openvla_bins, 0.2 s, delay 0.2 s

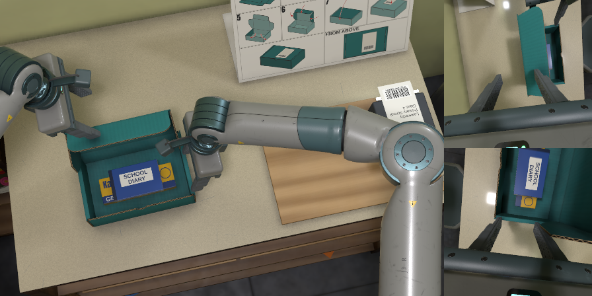R -63 43 1295, -18 35 92, -23 -92 31, 74. L -255 -67 1149, 22 16 96, 24 95 -21, 74. Base. Camera 1324, 0 -32 -95

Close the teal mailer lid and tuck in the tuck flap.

128 128 128 128 128 128 148 132 149 139 128 128 128 148 128 128 128
